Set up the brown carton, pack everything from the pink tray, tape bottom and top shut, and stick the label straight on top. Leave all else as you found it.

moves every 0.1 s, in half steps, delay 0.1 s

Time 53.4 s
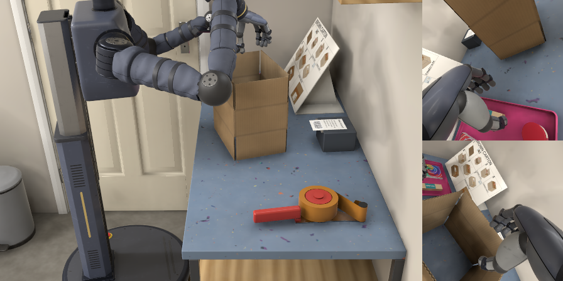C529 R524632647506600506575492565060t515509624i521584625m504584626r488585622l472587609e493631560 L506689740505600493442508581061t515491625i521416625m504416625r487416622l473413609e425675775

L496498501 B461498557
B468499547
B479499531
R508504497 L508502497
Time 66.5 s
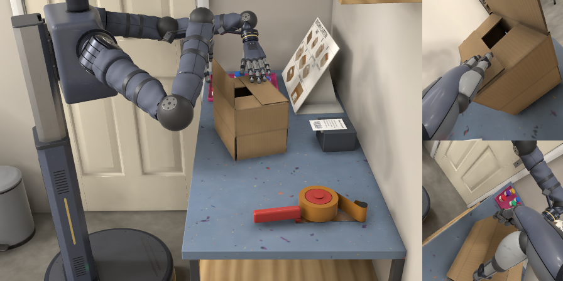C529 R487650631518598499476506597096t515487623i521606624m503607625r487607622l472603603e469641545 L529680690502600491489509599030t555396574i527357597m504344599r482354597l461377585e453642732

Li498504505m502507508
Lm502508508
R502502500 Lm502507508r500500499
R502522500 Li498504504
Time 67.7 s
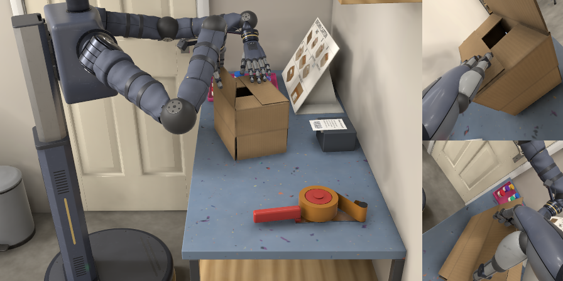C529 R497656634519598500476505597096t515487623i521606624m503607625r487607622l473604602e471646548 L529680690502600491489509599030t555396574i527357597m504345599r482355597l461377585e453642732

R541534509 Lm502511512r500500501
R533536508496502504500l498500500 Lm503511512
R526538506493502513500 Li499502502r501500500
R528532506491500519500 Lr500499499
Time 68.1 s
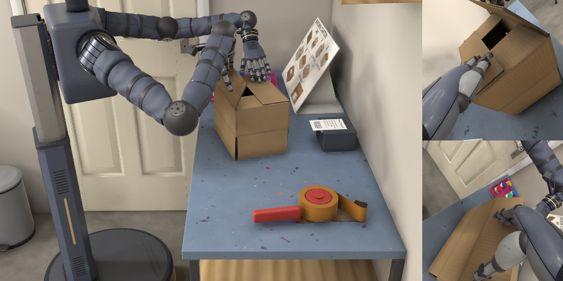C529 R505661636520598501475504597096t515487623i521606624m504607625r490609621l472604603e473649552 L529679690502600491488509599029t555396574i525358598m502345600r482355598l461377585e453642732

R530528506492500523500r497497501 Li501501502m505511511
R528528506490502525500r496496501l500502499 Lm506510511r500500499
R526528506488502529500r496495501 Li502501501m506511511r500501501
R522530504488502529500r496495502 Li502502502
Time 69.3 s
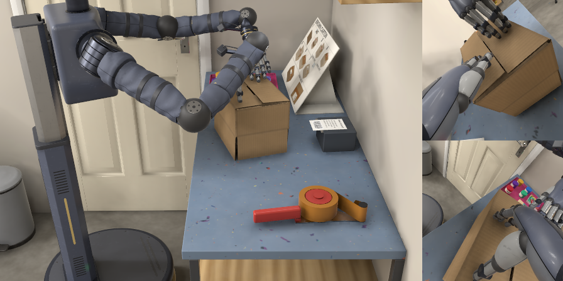C529 R511670638488599495473502596096t515488623i521606624m507608624r487606622l472604602e480653564 L527676690503600492486508599026t555396574i528357598m506352607r482355597l461377585e450645739

Rm495496503 L438516524493484490500m502508507
L432518525491482489500m502507506
Rm494498502 L449520518493488492500m502506505
Rm494498502 L478522508m502505504
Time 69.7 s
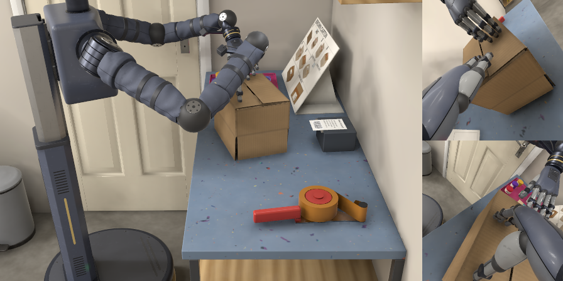C529 R511670638488599495473502596096t515488623i521606624m506606625r487607621l472604602e480653564 L516678694512598487475516596026t555396574i527357597m506353609r482355597l461377585e438655754

L498530500m502504504
Rm494498501 L504538500m502503503
Rm495498501 L502536500m502502502
Lm503502502
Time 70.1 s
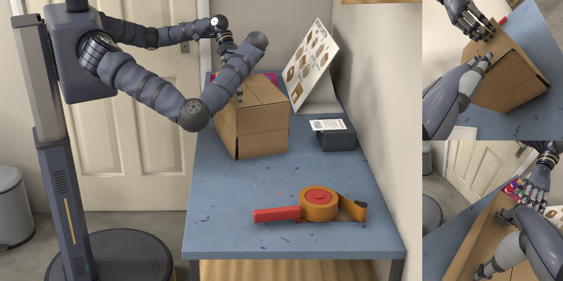C529 R511669638488599495473502596096t515488623i521606624m503606625r487607621l472604602e481653564 L513682695515597484473520594028t555396574i527357597m504348604r482355597l461377585e433660756

L504520496m504503504
R506520496m497500501 L504518494508502505500i500501500
L504516494i500501501
Rm497500502 Li500502502m504504505
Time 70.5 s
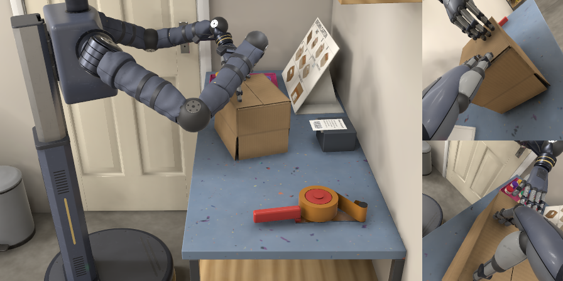C529 R511669638489599495473502596096t515488623i521606624m503606625r487607621l472604602e481653564 L513683695515597483473521594031t555396574i527355595m504345600r482355597l461377585e433660756

hold
L504514496i500502503
Rm498500501 Lm504505506
Rm498500501 Li501503504m504506506
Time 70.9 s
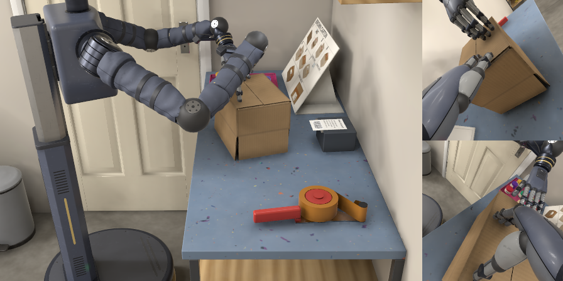C529 R511669638489599495473502596096t515488623i521606624m503606626r487607621l472604602e480653564 L513683695515597483473521594031t555396574i526355595m504344600r482355597l461377585e433660756

Li501503503m504506507
Lm504506506
Rm498500501 Li500503503m504507507
Li500504504m503508507
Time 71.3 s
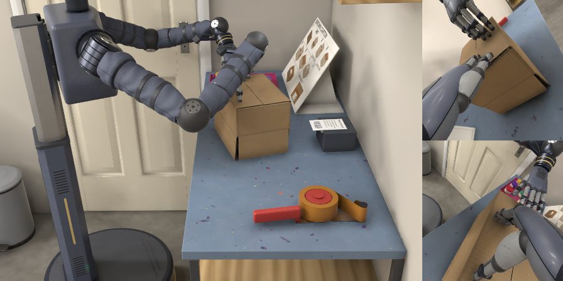C529 R511669638489599495473502596096t515488623i521606624m503606625r487607621l472604602e480653563 L513683695515597483473521594030t555396574i527356595m505345600r482355597l461377585e433660756

Lm503508508
Li500504504
Li501503504m503508508
Rm499499501
hold
Li500504505m503508508
hold
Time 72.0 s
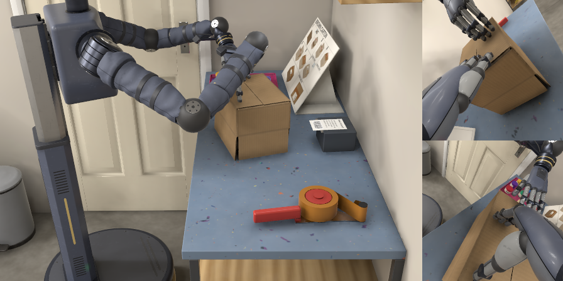C529 R511670638489599495474502596096t515488623i521606624m504607625r487607621l472604602e480653563 L513683695515597483473521594029t555396574i527356597m505346601r482355597l461377585e433660756

Rm498499502
Lm503508508
Li500503504m503508509
hold
Li500502503
Li500503504m503508509
Li500504504m503507508
Re501522518 Li500503503
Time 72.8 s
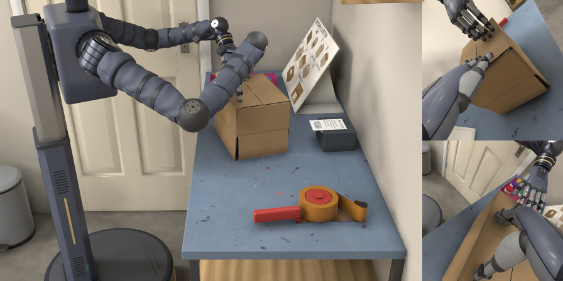C529 R511669638489599495474502596096t515488623i521606624m504606625r487607621l472604602e480653564 L513683695515597483473521594029t555396574i527356597m505346602r482355597l461377585e433660756

Re500538530 Li501503502
Rm498499501e498542534
R504518500t500505501i500496501m498498501r501498500l500499501e499538536 Li500504503m502508508
R504504500t500515501i500486501m499490500r501489500l500493504e505528538 Li500504504
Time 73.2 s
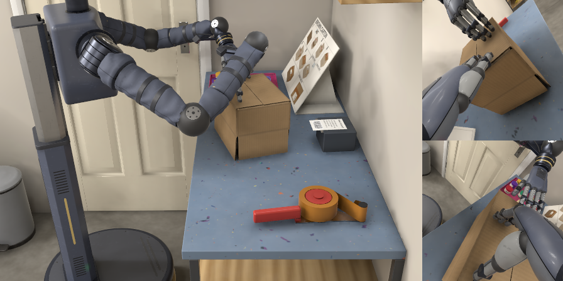C529 R511669638489599496474501596096t515488623i521606624m504607626r487607621l472604602e480659568 L513683695515597483473521594030t555396574i527356596m505346601r482355597l461377585e433660756

R502482500t500516501i500485501m500488500r500487500l500492504e510508529 Li500503503m502508509
R497472490503512490500t499514500i500488500r500488500l500492504 Li500502503
R488474475520524473500t499513500i500489500m501489500r500488500l501491504
R483482461532532464500t500513500i500488500m500488500r500487500l501493503 Lm500507508
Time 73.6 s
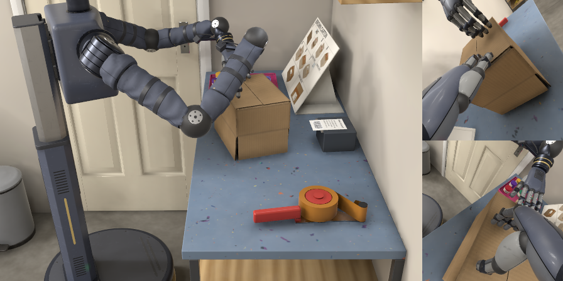C529 R511666637494600498480500598072t515505624i521589625m504595625r488593621l472596607e476664567 L513683695515597482474521594031t555396574i528355595m506345600r482355597l461377585e433660756

R483484459536534463500t500507500i500489500m500488500r500488500l501490502 Li498504505
R489488461538534467500t500505500i500495500m500488500r500495500l500489501e397546435 Li498505505m500508508
R493492462540536471500t500503500m500499500r500496500e389562462 L502516500i498505505m500508508
R495494458540538475500t500498500i500499500m500499500r500499500l499498500e383574488
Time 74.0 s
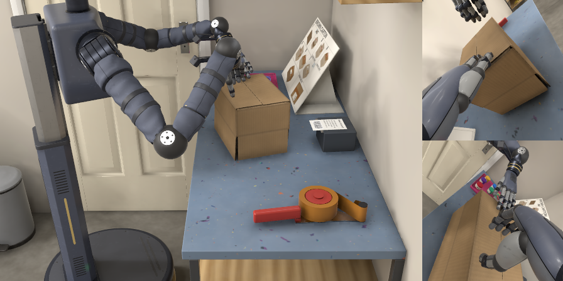C529 R509662630522595523502476597049t515515624i521578625m504580626r488581621l473582610e455674552 L513683695515597482474521594030t555396574i527356596m505346601r482355597l461377585e433660756

R497494452541538479500t500502500i500497500m500498500r500497500l500499500e383580516 Lm500509509
R502496446543540483500t501511499i500492499m500494499 Lm500509509
R508498443543540487500t500502500i499500500m500496500r500499500 Lm500509509
R512502439544542493500i500502500m500499500 Li499504505m500509509
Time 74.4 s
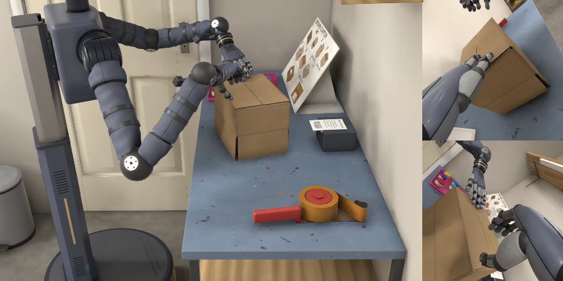C529 R509659621543581540520449583044t515518624i521575625m504579625r488578621l472580610e436686555 L513683694515597482474521594029t555396574i527357596m505346601r482355597l461377585e433660756

R517506435544542499500
R521508432542542503500t500497500
R527510428543544509500i500501500 Li499504506
R531512426539544517500e477524550
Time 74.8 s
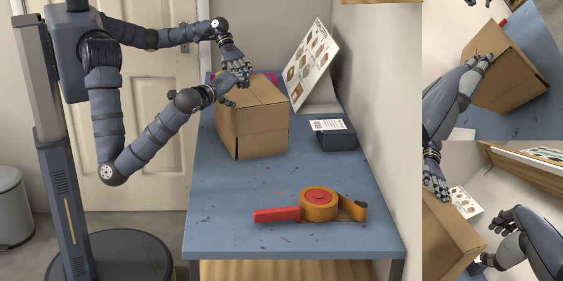C529 R513659605560564548543424548045t515517624i521577625m504577625r488578621l473580610e416699571 L513683694515597482474521594029t555396574i527357597m504347602r482355597l461377585e433660756

R535514423538544523500
R539516421534544528500 Li499504505m500509510
R541518421530544530500 Li499504504
R541520423526544534500e535502508
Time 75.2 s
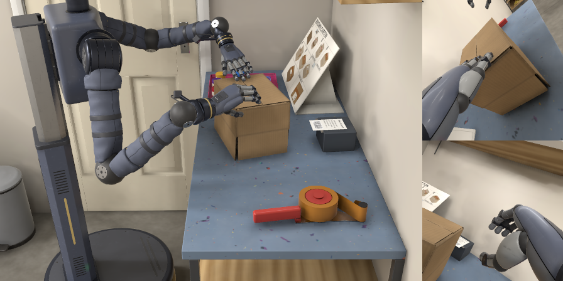C529 R519661591563563545564425514046t515516624i521577625m504577625r488578621l473580610e415701576 L513683695515597482474521594029t555396574i527356597m504346602r482355597l461377585e433660756

R541524423523544537500e548498503 Li499505505m500509509
R543524425517544539500e558492496 Li499503503m500508508
R543526429513546541500e565486489 Li500503503
R541528431511548541500
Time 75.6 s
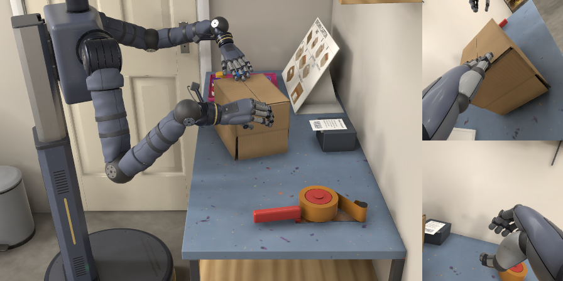C529 R527666574559572537580444479046t515516624i521577625m504577625r488578621l473580610e424701576 L513682694515597482474522594028t555396574i526358599m504347603r482355597l461377585e433660756

R541530431509548541500 Li500502502
R542530435505548542500
R540532437501548540500 Li500502501m500507507
R536536439499548538500 Li500502501
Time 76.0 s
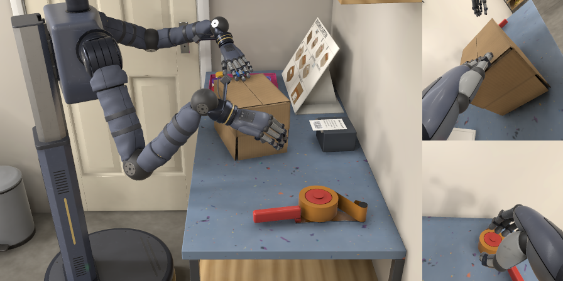C529 R534672558546586523580471447046t515516624i521577625m504577625r488578621l473580610e439696573 L513682694515597482474522594028t555396574i526358599m504347603r482355597l461377585e433660756

R536538439497550538500 Li500501500
R534540441495552536500 Li500500499m500507506
R532544446492552535500 Li500500498
R528552448492552533500 Li500499497
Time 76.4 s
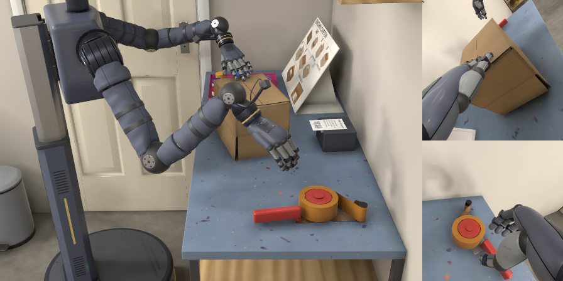C529 R541682543524597506557491418046t515516624i521577625m504577625r488578621l473580610e455687570 L513682694515597482474521594029t555396574i526357598m504347602r482355597l461377585e433660756

R527558450494554528500 Li501498496m500508508
R521562460500552522500 Li501498495
R514564473505548516500 Li501498496
R507546487505532508500 Li501497494
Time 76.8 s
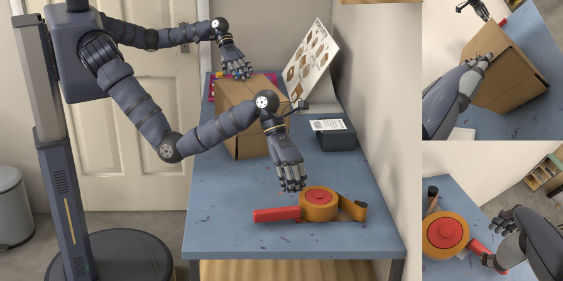C529 R545694533506600499523498403046t515516624i521577625m504577625r488578621l473580610e466680573 L513683695515597483474521594030t555396574i527355595m505346600r482355597l461377585e433660756

R504520496 Li501497494
Li500497494
Li500498494
Li501497494m500509510
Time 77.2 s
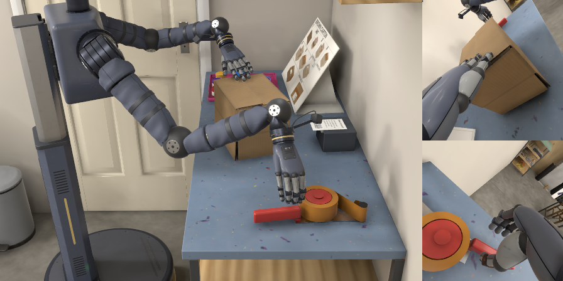C529 R546698532504600500513500401046t515516624i521577625m504577625r488578621l473580610e467680574 L513683695515597483474521594032t555396574i527353592m505346600r482355597l461377585e433660756

Li501498495
Li501500498
R502516500 Li500502501
R504544500 Li500503503m499510512
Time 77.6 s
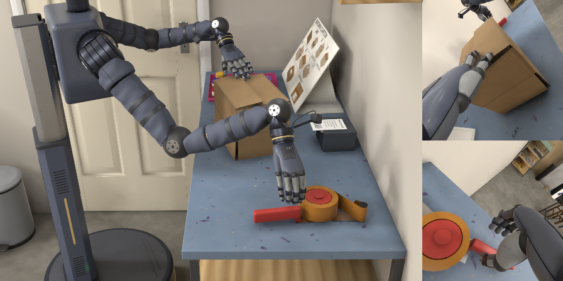C529 R546698532504600500513499401046t515516624i521577625m504577625r488578621l473580610e467680574 L513683695515597483474521594034t555396574i528350585m505345599r482355597l461377585e433660756

R504558500 Li500503504m499511512
R504554500 Li500503505
R502544500 Li500504506m499510511
R502540500 Li499504506
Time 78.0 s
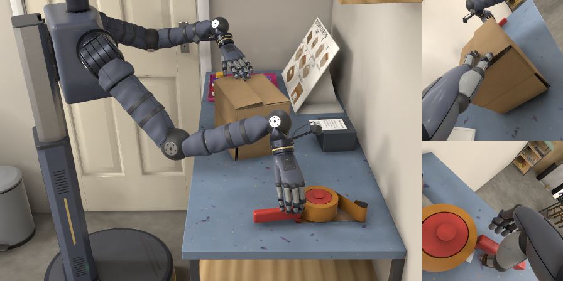C529 R546709532504600500513500401046t515516624i521577625m504577625r488578621l473580610e465682576 L513683695515597483474521594032t555396574i528352587m504345601r482355597l461377585e433660756

R502530500 Li499504507m499510510
R502516500 Li499504507
Li500505507m500510510
Li500505507m500511511
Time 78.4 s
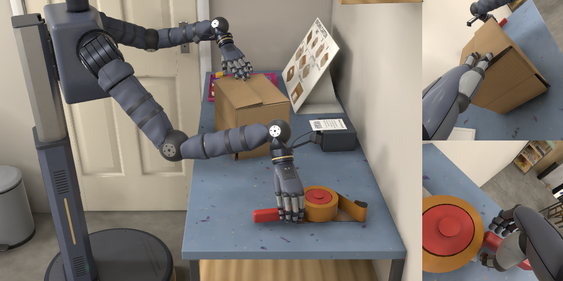C529 R546714532504600500513500401046t515516624i521577625m504577625r488578621l473580610e464683576 L513683695515597482474521594032t555396574i527352590m504346601r482355597l461377585e433660756

hold
Rt500505500i500495500m500495500r500495500l500497500 Li500505507m500511511
hold
Ri500495500m500495500r500495500l500497500 Li500505507
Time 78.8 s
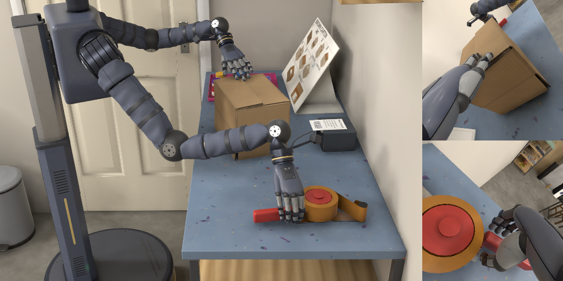C529 R546714532504600500513500401042t515518624i521575625m504575625r488576621l473579610e464683576 L513683694515597482474521594031t555396574i527354593m504346601r482355597l461377585e433660756

Rt500504500i500495500m500495500r500495500l500497500 Li499506508m500511511
Ri500495500m500495500r500495500l500497500 Li499507509
Rt500503500i500495500m500495500r500495500l500497500 Li499508509
Rt500504500i500495500m500495500r500495500l500496500 Li499508508m500512511
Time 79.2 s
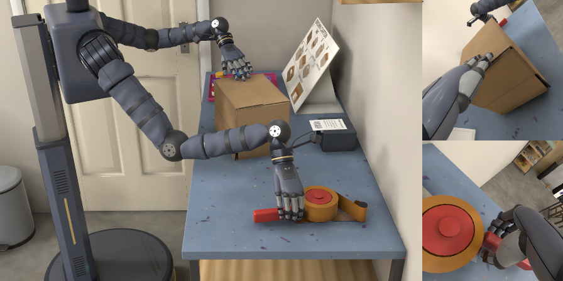C529 R546714532504600500513500401031t515523624i521569625m504569625r488569621l472575610e464683576 L513683694515597482474521594030t555396574i527356596m504346602r482355597l461377585e433660756

Rt500504500i500495500m500495500r500495500l500496500 Li499509509
Rt500504500i500495500m500495500r500495500l500496500 Li499507507
Rt500504500i500495500m500495500r500495500l500495500 Li500505505
Rt500504500i500499500m500495500r500495500l500495500 Lm500511510
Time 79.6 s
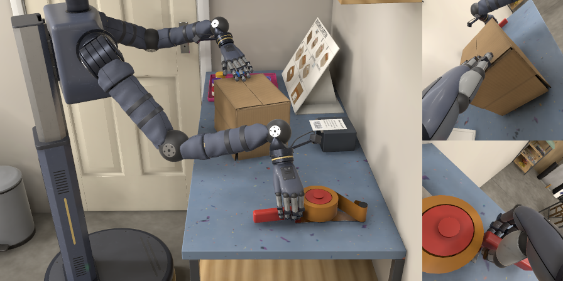C529 R546714532504600500513500401022t515526624i521564625m504564626r488564621l472571610e464683576 L513682694515597482474521594028t555396574i527357598m504348603r482355597l461377585e433660756

Rt500502500m500500499r500495500l500495500
Rt500509498i500495499m500498499r500495500l500491500 Lm500511511
R502502502t502520493i500489496m500495497r500497499
Rt503531488i499483494m500491497r500495498 Li500505505
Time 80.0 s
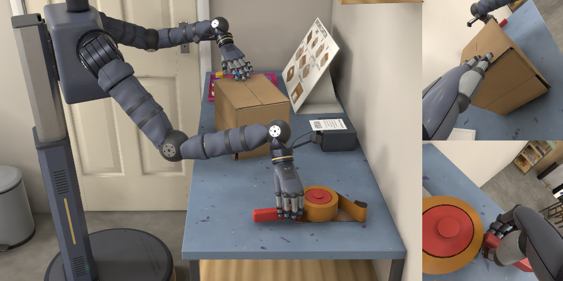C529 R546714532504600500513500401019t515528625i521562626m504562625r487560622l472562610e464683576 L513682694515597482474521594029t555396574i527357597m504347602r482355597l461377585e433660756

Rt503530488r501494498 Lm500510510
Rt503530488i499484494m500491497r501495498l501497499
Li499504505
hold
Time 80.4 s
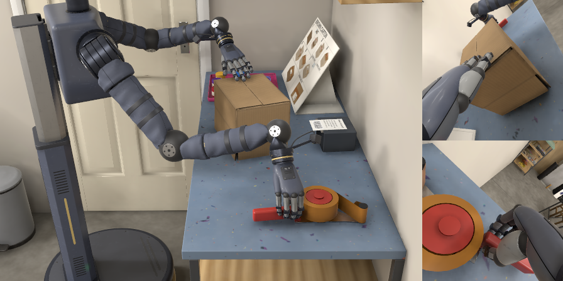C529 R546714532504600500513500401016t516530624i521561625m504560625r488559622l472559610e464683576 L513682694515597482474521594029t555396574i527357597m504347602r482355597l461377585e433660756

Rt502530488 Lm501510510
Li500505505
R504498498498498502500 Lm501510510
R507486491489490511500
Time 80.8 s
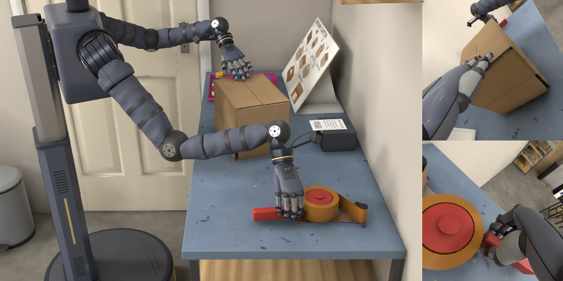C529 R546714532504600500514500401016t516529624i521561625m504560625r488559622l472558609e464683576 L513682694515597482474521594029t555396574i527357597m504347602r482355597l461377585e433660756

R511472485481482517500 Li499504504
R513466483477478520500
R513466483477476520500 Lm500509510
R517470487479476519500i499483494r500497499l499500500
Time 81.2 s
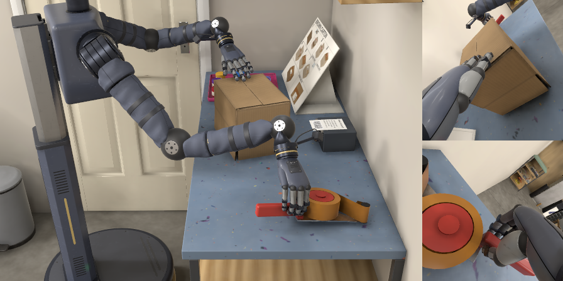C529 R548708528493599486528488405016t516529624i521561625m504560625r488558621l473557609e466681573 L513682694515597482474521594029t555396574i527357597m505347602r482355597l461377585e433660756

R519470489479476517500t501530488m501493497l500499500
R521470488479474515500 Lm500508509
R521472488479474515500e502484478 Lm500509509
R519472489479474517500 Lm500510510
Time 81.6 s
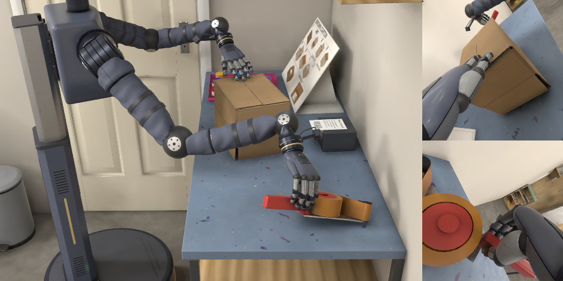C529 R551701525484592465549477416016t517529624i520561625m504559625r488558621l473556609e468676569 L513683694515597482474521594030t555396574i527356596m505346602r482355597l461377585e433660756

R519472489479474517500
R519472489479476515500t499531487 Lm500508508
R519474491481476515500 Li500505505m500509509
R522474492483476517500
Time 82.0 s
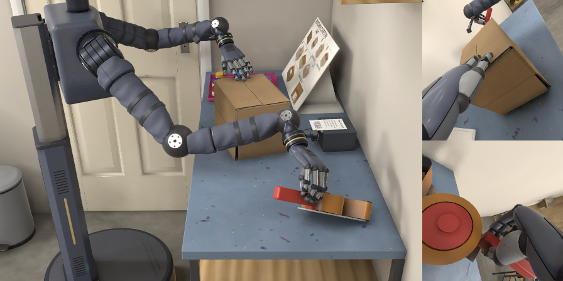C529 R555694521481583448567472431016t517529624i520561626m504559625r488558621l473556609e468673566 L513683694515597482474521594030t555396574i527356596m505346601r482355597l461377585e433660756

R524474496483474517500 Lm500510510
R524476498483474515500
R524476498485476515500 Li499505506m500510510
R524476498485476517500t498530487
